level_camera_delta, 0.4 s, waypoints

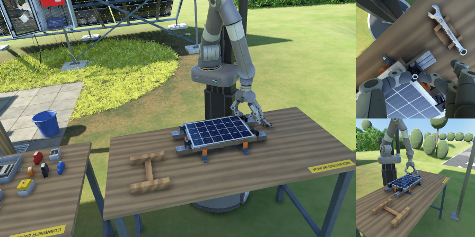R 325 783 1282, 0 100 0, 86 0 -51, 14, tips 0 -21 157, 30 94 176, 0 16 160, -30 96 176. Base. Camera 869, -4 51 86, 100 9 0

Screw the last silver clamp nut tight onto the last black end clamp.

R500501500500400500501t500501500i500511494m500502500r500511494 B500500500
